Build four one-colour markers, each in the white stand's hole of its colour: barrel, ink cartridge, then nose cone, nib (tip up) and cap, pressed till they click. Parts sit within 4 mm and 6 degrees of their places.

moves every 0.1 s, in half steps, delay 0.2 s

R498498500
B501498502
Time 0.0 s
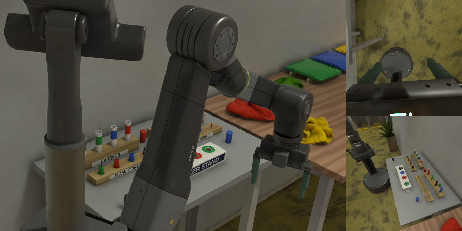C527 R578684530500600500591500458110e517574482

R498500498 B504494507
B507489515
B511483522
B515477529
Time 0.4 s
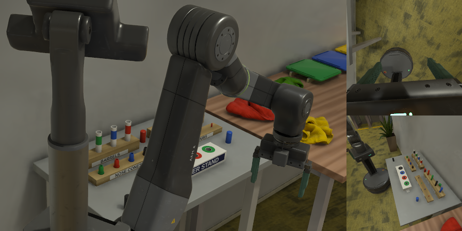C527 R578684531500600500591500459110e518574482

R502500500 B519472536
B522467542
B525463548
B528459553
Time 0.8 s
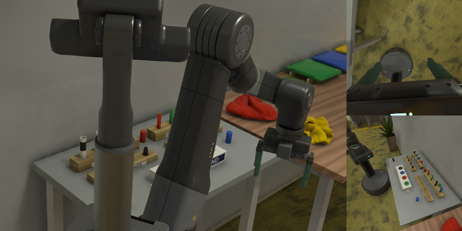C527 R582684544500600500595500470110e529574488

B531456558
B533452563
B535449567
B537447570
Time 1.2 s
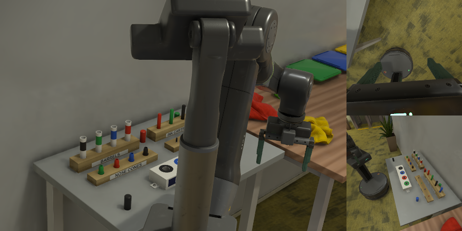C527 R585684561500600500599500485110e539574496

B540446573
B541444575
B541443576
B541442576
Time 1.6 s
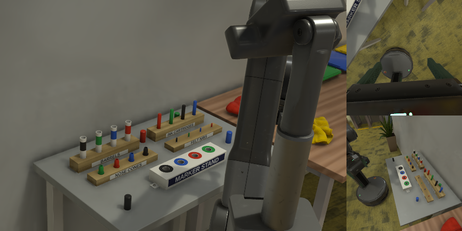C527 R585684586500600500600500507110e554574512

B541443576
B541443575
B540444574
B538446572
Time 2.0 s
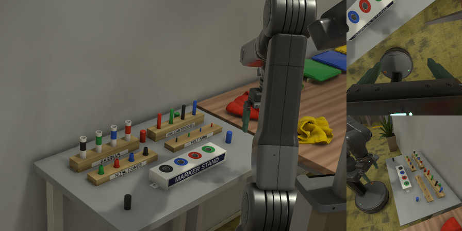C527 R578684615500600500594500533110e568574539

B537449569
B535451565
B532454560
B529457556
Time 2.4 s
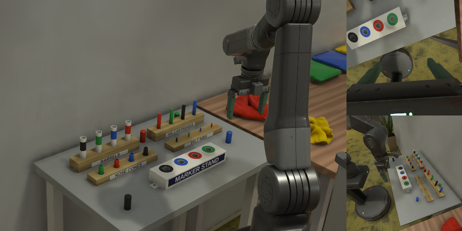C527 R566684637500600500585500552110e573574560

B527461551
B524465545
B520470539
B516475533
